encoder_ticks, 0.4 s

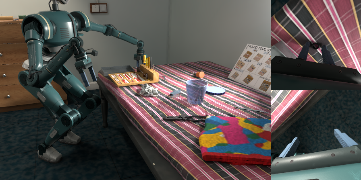R joints 22 31 -2 119 35 -115 4, 454 -316 178, 34 0 -94, 22 -97 8, 110. L joints 44 72 -65 60 89 -67 70, 396 611 17, 1 0 -100, 100 -8 1, 37. Torso joints 201. Base. Camera 1107 -1369 575, -34 88 -34, 93 36 0
2295,2402,2026,3397,2444,742,2096,110,2547,2872,1314,2728,3059,1289,2844,37,201,0,0,2048

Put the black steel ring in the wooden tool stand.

2296,2402,2025,3396,2443,741,2096,110,2540,2859,1313,2709,3060,1299,2836,37,201,0,0,2048
